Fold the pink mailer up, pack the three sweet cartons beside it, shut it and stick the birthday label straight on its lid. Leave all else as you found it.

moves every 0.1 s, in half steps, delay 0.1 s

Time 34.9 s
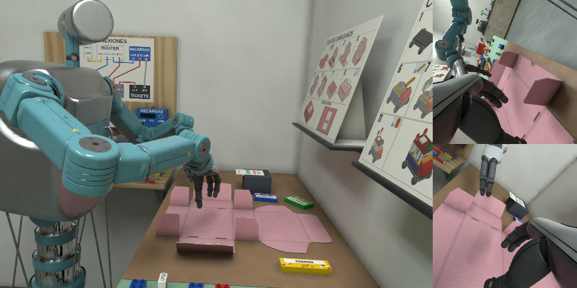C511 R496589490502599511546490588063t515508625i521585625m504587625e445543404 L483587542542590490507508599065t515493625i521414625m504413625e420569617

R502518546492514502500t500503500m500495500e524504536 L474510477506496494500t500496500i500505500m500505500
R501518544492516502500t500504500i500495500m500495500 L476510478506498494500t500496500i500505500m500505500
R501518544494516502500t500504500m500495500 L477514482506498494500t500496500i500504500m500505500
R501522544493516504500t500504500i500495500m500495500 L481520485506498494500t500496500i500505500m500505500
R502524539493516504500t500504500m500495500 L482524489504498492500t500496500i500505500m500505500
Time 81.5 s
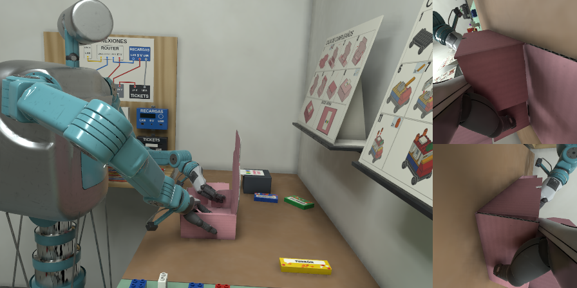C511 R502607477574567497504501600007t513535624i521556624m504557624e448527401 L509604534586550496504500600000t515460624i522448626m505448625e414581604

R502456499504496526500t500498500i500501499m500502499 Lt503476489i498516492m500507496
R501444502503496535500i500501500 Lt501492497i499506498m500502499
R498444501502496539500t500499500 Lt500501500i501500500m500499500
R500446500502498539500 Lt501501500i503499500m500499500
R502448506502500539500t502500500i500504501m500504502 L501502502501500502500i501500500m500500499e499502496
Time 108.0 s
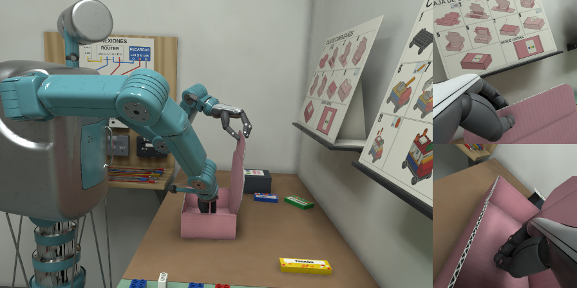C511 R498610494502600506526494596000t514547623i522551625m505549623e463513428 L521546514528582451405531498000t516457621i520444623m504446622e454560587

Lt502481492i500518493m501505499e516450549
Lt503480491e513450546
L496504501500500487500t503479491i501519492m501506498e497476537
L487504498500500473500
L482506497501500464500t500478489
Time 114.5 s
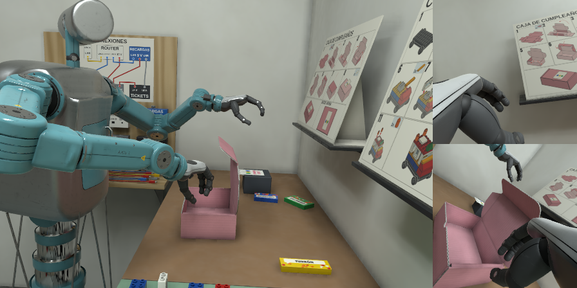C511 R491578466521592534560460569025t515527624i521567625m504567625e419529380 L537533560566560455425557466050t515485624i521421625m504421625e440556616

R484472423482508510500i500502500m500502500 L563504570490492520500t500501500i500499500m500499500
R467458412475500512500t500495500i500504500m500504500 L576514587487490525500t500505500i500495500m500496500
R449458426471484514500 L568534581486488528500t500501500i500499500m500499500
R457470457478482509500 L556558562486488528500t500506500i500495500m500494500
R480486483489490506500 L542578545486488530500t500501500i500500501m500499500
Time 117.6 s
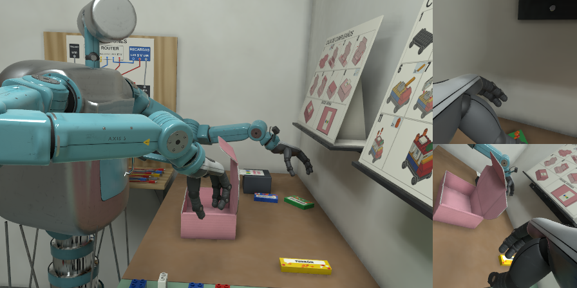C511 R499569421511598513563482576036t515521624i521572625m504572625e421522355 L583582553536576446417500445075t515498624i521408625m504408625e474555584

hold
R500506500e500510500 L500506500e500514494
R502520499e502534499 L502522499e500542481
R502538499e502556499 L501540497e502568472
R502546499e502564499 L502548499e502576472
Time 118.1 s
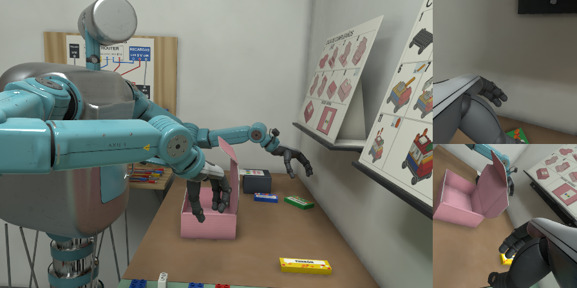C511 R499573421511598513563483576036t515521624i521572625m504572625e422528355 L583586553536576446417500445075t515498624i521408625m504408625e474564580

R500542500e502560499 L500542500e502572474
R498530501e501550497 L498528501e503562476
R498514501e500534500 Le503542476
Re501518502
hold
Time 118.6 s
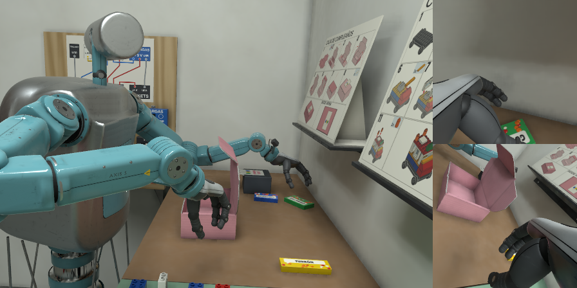C511 R499580421511598513563482576036t515521624i521572625m504572625e422540354 L583593553536576446417500445075t515498624i521408625m504408625e475577575

hold
hold
L503540501
L503574503t500499500
L503572501t500495500i500503500m500502500
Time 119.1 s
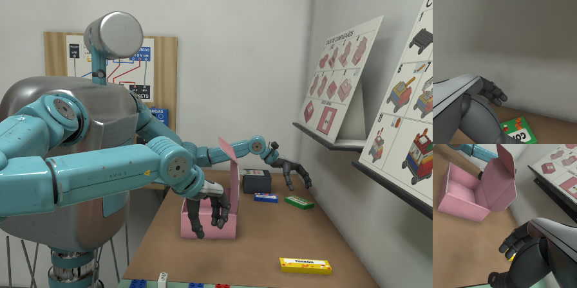C511 R499580421511598513563482576036t515521624i521572625m504572625e422540354 L583601553536576446417500445075t515498624i521408625m504408625e474578574

L503548501t500497500i500502500
L500532500t500497500i500502500
L500526500t500491500i500506500m500504500
L500516500t501500500i500501500m500502500
L500506500501500502500t500502500m500501500
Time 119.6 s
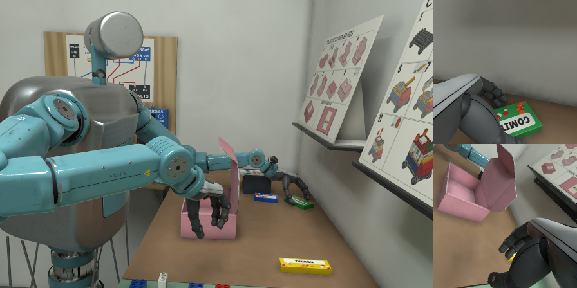C511 R499580421511598513563482576036t515521624i521572625m504572625e422540354 L583609554536576446417501445063t515491624i521414625m504411625e473580572

R500500500
Lt500497500i500503500m499503500
Lt500490500i500509500m499508500
Lt500488500i500512500m499512500
Lt500490500i500511500m500512500
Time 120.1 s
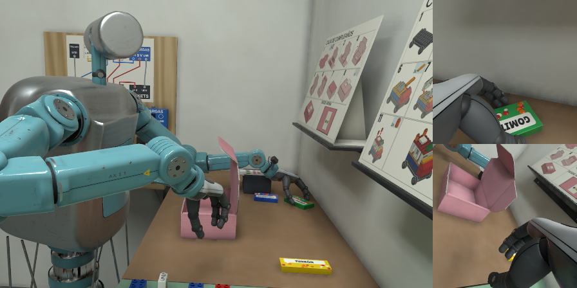C511 R499580421511598513563482576036t515521624i521572625m504572625e422540354 L584609554536577447417500445054t515487625i521419626m504416625e473580572

Lt500501500i500501500m500503500
Lt500495500i500503500m500498500
Lt501488498i500506499m500500499
Lt501483498i500509499m500502500
Lt501485498i499510499
Lt501484497i499512498m500506499
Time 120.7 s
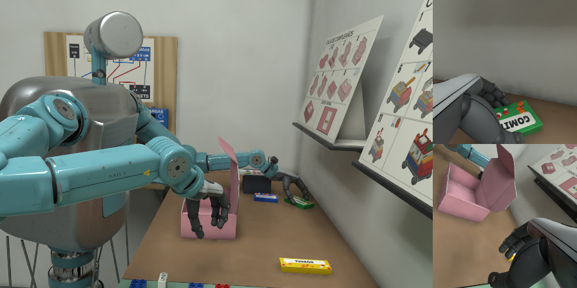C511 R499580421511598513563482576036t515521624i521572625m504572625e422540354 L583609553536577447417500445051t516485624i522421626m505418625e473580572

Lt501484498
hold
Li499509499m500506499
L498502501
L495478497
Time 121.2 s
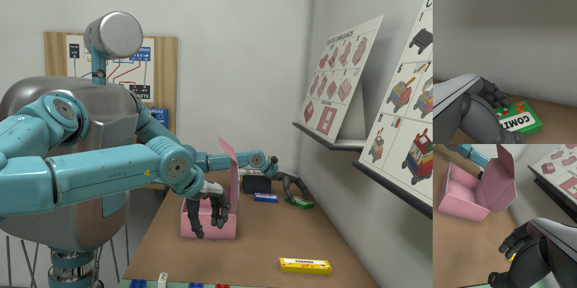C511 R499580421511598513563482576036t515521624i521572625m504572625e422540354 L583609553536577447417500445048t516484624i522424625m504418625e473580572

L486450490500504500500
L465428469500512500500
L437424449500520500500t500485498i500508499m500510499
L422420435498524501500t499486497m501514498
L419424432498524501500
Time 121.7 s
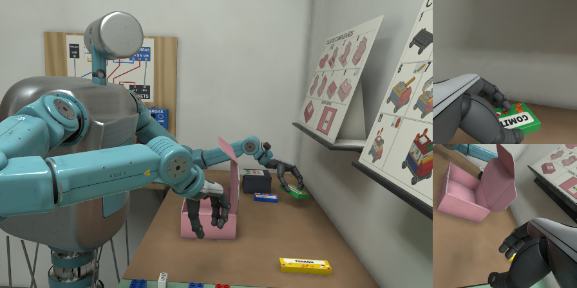C511 R499580421511598513563482576036t515521624i521572625m504572625e422540354 L571591543529577443411500455042t516481624i521432624m504416626e468582577

L439444446501520502500t499486497m501516497
L462466466501514502500
L482484485i500499500m500514497
L494494496m501512498
hold
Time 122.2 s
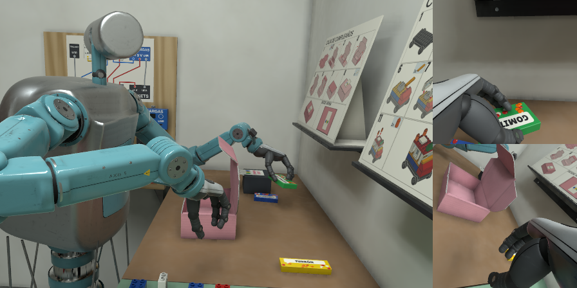C511 R499580421511598513563482576036t515521624i521572625m504572625e422540354 L561583535523577440407500464041t516481624i521433624m503416626e467582578

Lt498488498i500502500m501513498
hold
Lt499487498i500503500m501514497
L498498501i500501500m501512498
Lt499488498i500499500
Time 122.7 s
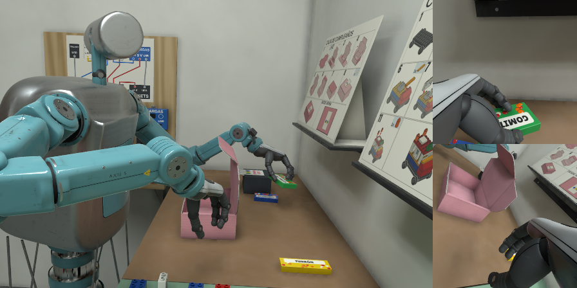C511 R499580421511598513563482576036t515521624i521572625m504572625e422540354 L561583535523577440406500465041t515481624i521435624m504416626e467582578

Lt499489498m500511498
Lt499490498i500498500
hold
Lt499491499m501512498
Lt499489498i500501500 B498497505
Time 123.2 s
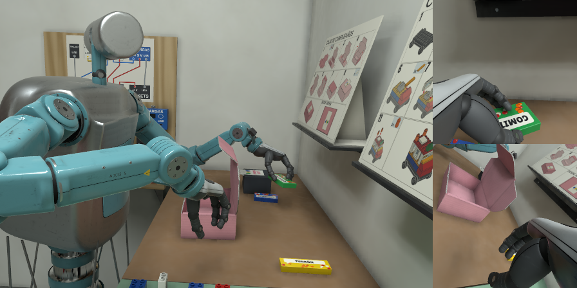C511 R499580421511598513563482576036t515521624i521572625m504572625e422540354 L561583535523577440406500465042t515482624i521433624m504416626e467582578

Lt499488498m501513498 B493487519
Lt499487498i500502500 B487475536
L497496497 B483467548
Lm501512498 B483465549
B486472540
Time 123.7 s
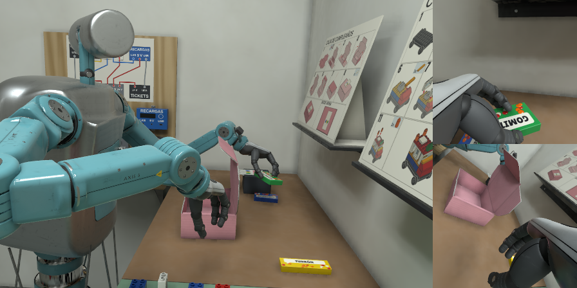C511 R500580423509598515552482584036t515521624i521572625m504572625e432540346 L545582544531577444412500452041t515482624i521434624m504417626e447582574

Lt499489498i500499500m501511498 B492484523
hold
hold
Lm500512497
hold
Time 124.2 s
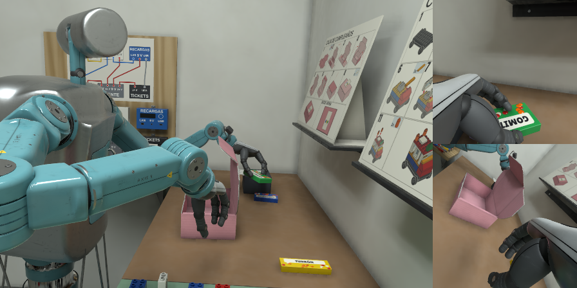C511 R500580423509598515549482586036t515521624i521572625m504572625e436540344 L541583546533577445414500449042t515482624i521434624m504417626e441582572

hold
hold
L475496552500506500500
L447490601500512500500t499487498i500501500
L429488611500516500500
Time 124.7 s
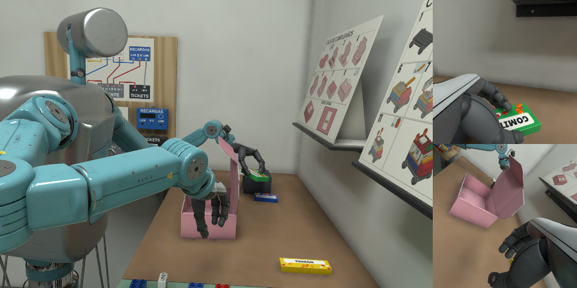C511 R500580423509598515549482586036t515521624i521572625m504572625e436540344 L536582557530577444412500452042t515482624i521434624m504417626e435580579

L422490590500516500500
L410492554500516500500
L397496519500516500500
L389500483498516501500
L392502453499516503500
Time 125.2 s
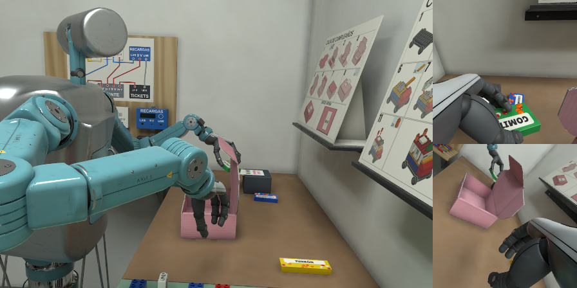C511 R500580423509598515549482586036t515521624i521572625m504572625e436540344 L510580568523577440406501465042t515482624i521434624m504417625e412579591

L413504427501518502500
L441508408499518503500e468524479
L470512388498516501500
L492512372498516501500t500488498i500499500m501511498
L504512364500516500500
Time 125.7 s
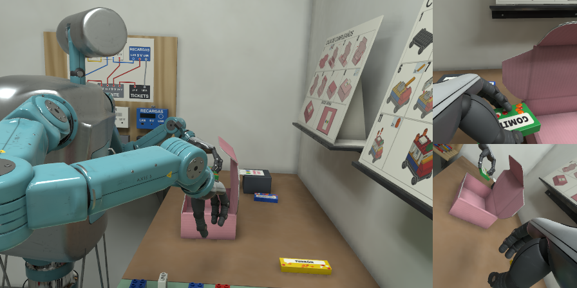C511 R500580423509598515549482586036t515521624i521572625m504572625e436540344 L496582542513577437402500480042t515482624i521434624m504417626e406585585

L508512363500516500500
L508512363498516501500
L508512363498516501500e566534426
L510512367500514500500t500487498i499501500m500512498
L509510377500514500500
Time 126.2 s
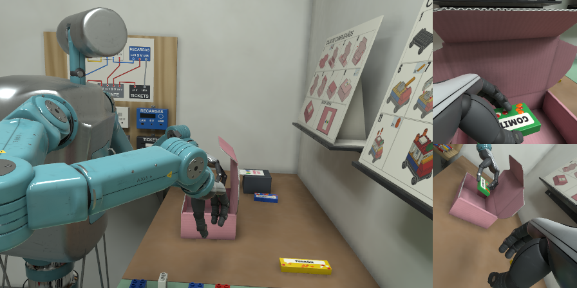C511 R500580423509598515549483586036t515521624i521572625m504572625e436540344 L498586505504577436400500494042t515482624i521434624m504417626e424593569

L505506425
L500502475
hold
hold
L500540500500500494500
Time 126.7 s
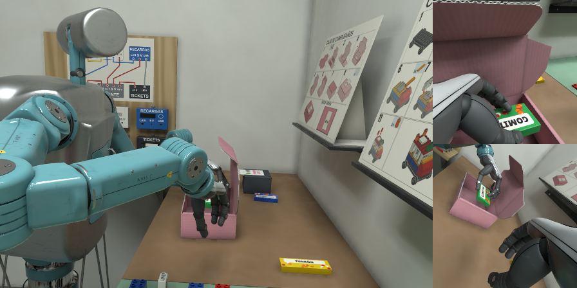C511 R500580423509598515549482586036t515521624i521572625m504572625e436540344 L498587495501577436400500498042t515482624i520434624m504417626e428594562

L497576499500500487500
L496582499500500487500
L496568501499500490500
L498548501
L498530501t500491499i500499500m501509499
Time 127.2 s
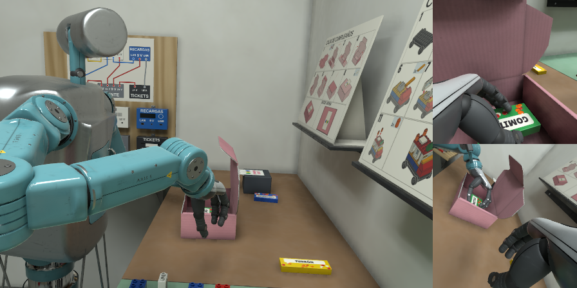C511 R500580423509598515549482586036t515521624i521572625m504572625e436540344 L498605495508576436400508498042t515482624i520434624m504417626e413598563

L500514500t500497500i500499500m500503500
Lt500501500m500499500
L500500500502500499500t500501500i500499500m500499500
Lt500502500i500498500m500498500
Lt500502500i500497500m500498500
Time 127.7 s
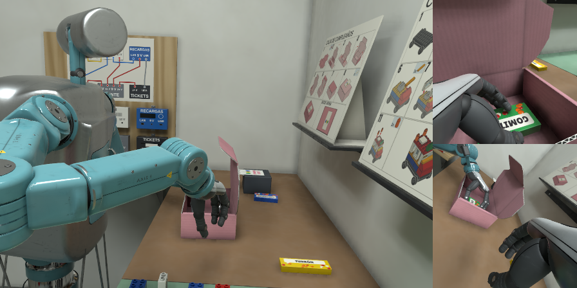C511 R500580423509598515549482586036t515521624i521572625m504572625e436540344 L498607495508577436400509498045t515484624i521433624m503415626e413598563

Lt500506500i500492501m500495500
Lt500508500i500484501m500493499
Li500485501m501496499
Lm501500500
Li500495500m500503500
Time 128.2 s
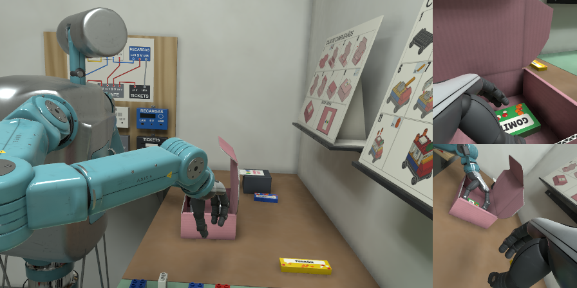C511 R500580423509598515549482586036t515521624i521572625m504572625e436540344 L498607495508577436400509498065t515492624i521416625m504409625e413598563

Lm500504500
hold
Lm500502500
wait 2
R552512517494488494500t500497500i500503500m500503500 L502456499500500506500
R604526536486476490500t500496500i500504500m500504500 L503412501500500513500i500501500
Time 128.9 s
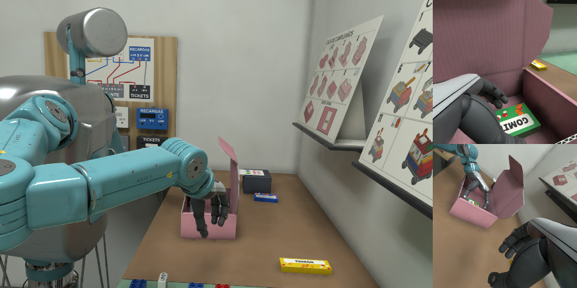C511 R501580423509598515548483586037t515521624i521572625m504573625e440544346 L498606495507577436400508498064t515493624i521414625m504413625e415598563

R626532545484470488500t500495500i500505500m500505500 L500408521503506510500t501495500i500503500m500502500
R624530544483470487500i500503500m500503500 L492426547508512504500t500498500
R622528545482472485500t500495500i500505500m500505500 L478448583515522493500t500497500
R622530545482472485500t500497500i500502500m500502500e595504604 L471468612518530486500t500493500i500505500m500503500
R621530543482472485500t500494500i500505500m500505500e586490609 L470478623518532484500t500499500i501501500m500501500
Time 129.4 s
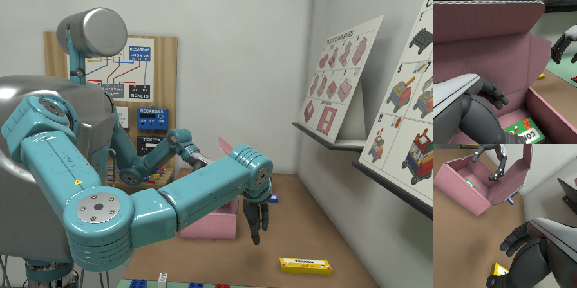C511 R535588435518598504521492597050t515515624i521579625m504579625e469556372 L495586508499582442401506510059t515490624i521417625m504415625e421587579

R613528539484474484500i500504500m500504500e577480614 L470480621518532484500t500495500i500504500m500503500e439436591
R574520527490482489500 L476482621520534483500t500499500i500501500m500504500e444436573
R531508511 L485482623522534482500t500497500i500503500m500501500e453440557
L506484618522534482500t500501500i500501500m500501500e482450542
R501500497497500499500 L531490610522534482500t500499500m500501500e515462527
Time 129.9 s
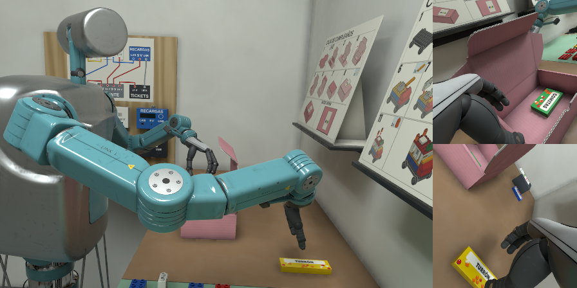C511 R554593441526597499505499600059t514510624i521583625m504583625e480553389 L489581541498591459411517541050t515485625i521421625m504419625e409571597

L561494604522534482500t500495500i500503500m500503500e550470513
R500500500500500500500 L583498595522534482500t500497500i500504500m500504500
L596500570521534481500t500496500i500505500m500505500
L600500537521532481500t500496500i500504500m500505500
L591500496522528482500t500500499i500501500m500501500
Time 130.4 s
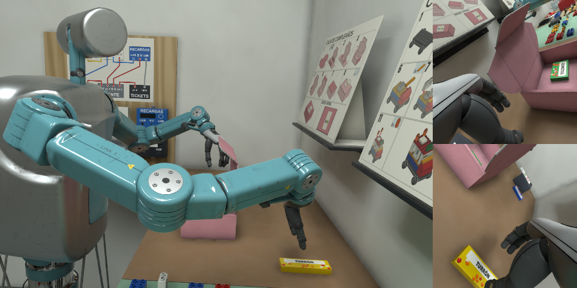C511 R554593441526597499505500600059t514510624i521583625m504584625e480553389 L509580566504597476432520570042t515482625i521425625m504424625e430565596

L574500461518524486500t500495499i500503499m500502499
L545500462512516492500t500501500i501500500m500501500
L517500482t500494500i500504500m500503500
Lt501490498i500506499m500504499
Lt500500501i500500501m500501500
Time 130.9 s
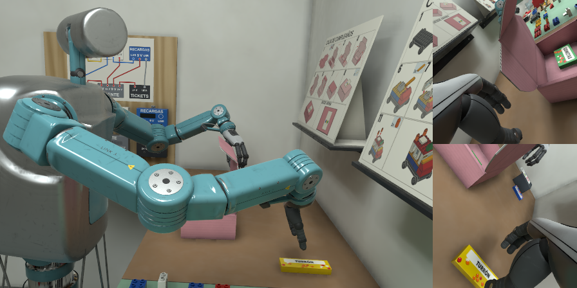C511 R554593441526597499505500600059t514510624i521583625m504584625e480553389 L522580561509599486445517582034t515477624i521429625m504427625e442563590

Lt500503500i500498500
Lt499506501
L500502500
L502502499i500499500
hold
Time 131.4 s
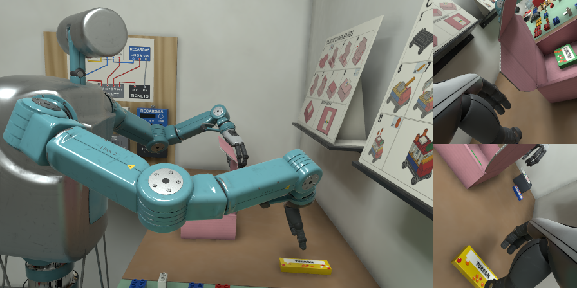C511 R554593441526597499505500600059t514510624i521583625m504584625e480553389 L522580561509599486445517582035t515478624i521428625m504428625e442563590

hold
hold
R500538500
R499574498t501502500i500499500
R499572498500502500500m500498500
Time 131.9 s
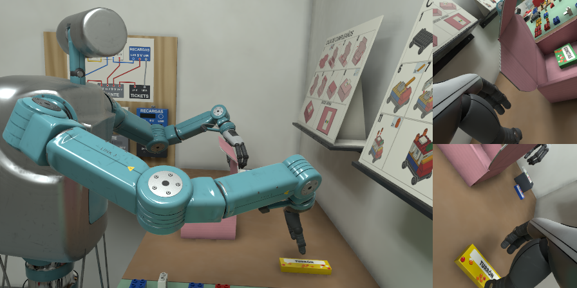C511 R554601441525597499505500600059t515510624i521583625m504584625e479556390 L522580561509599486445517582036t515479624i521428625m504428625e442563590

R502548499t500503500i500497500m500497500
R500534500t500504500i500498500m500499500
R500526500t500509500i500495500m500498500
R500516500t500502500i500499500m500499500
Rt500499500
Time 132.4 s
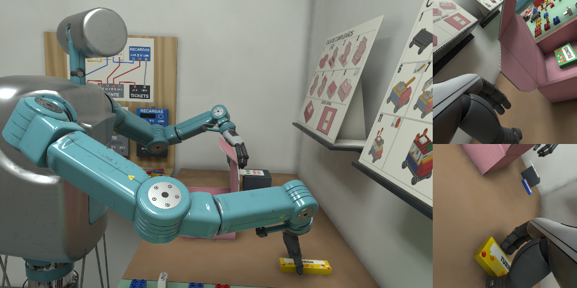C511 R554610441526597499505500600048t515517624i521579625m504581625e478560392 L522580561509599486445517582036t515479624i521428625m504428625e442563590

hold
Rt500502500i500497500m500497500
Rt500509500i500492500m500492500
Rt500511500i500488500m500488500
Rt500510500i500489500m500488500
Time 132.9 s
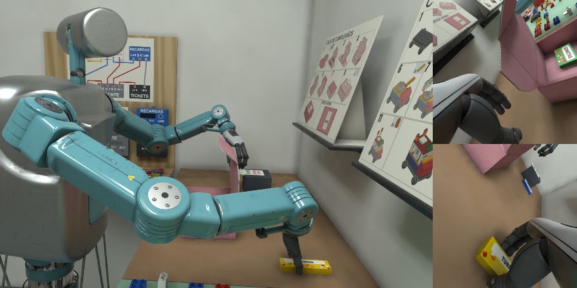C511 R554610441526597499505500600038t515521624i521574625m504574625e478560392 L522580561509599486445517582036t515479624i521428625m504428625e442563590

Rt500501500i500499500m500501500
Rt501508499i500497499m500501499
R499502498t501515497i500494498m500499498
Rt501512498i500494499
Ri500492499m500495499
hold
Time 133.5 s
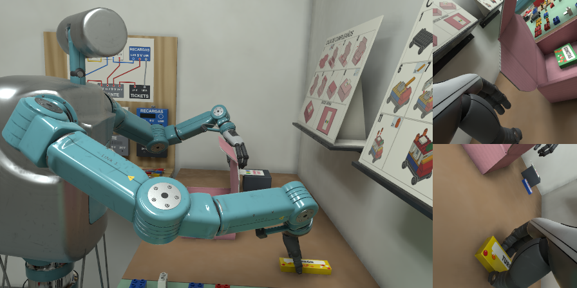C511 R554610441526597499506500600036t515522624i521572625m504573625e478560392 L522580561509599486445517582036t515479624i521428625m504428625e442563590

Rt501510498
Rt501512498i500491498m500495499
Rt501513497i500490498
R500496500t501515497i500489498m500494499
R494476500t501514497i500491498m500495499
R482452502t501510498i500493499m500496499
R446446507500498500500
R409454511t501512497i499492498e460500421
R382460511500498500500t501514497i499491498m500495499
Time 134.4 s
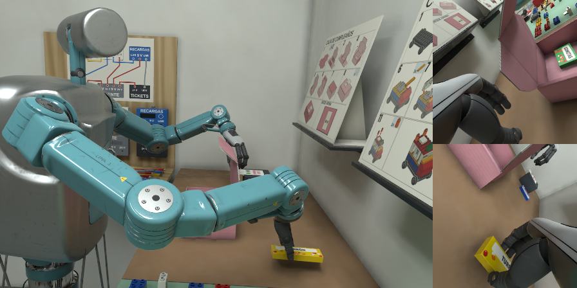C511 R543600442526596498505500600036t515522624i521572625m504573625e473559381 L522580561509599486445517582036t515479624i521428625m504428625e442563590

R370462515t501516497i499490498
R366462516501496502500
R368462515m500495498
R373464518
R382466525503498501500
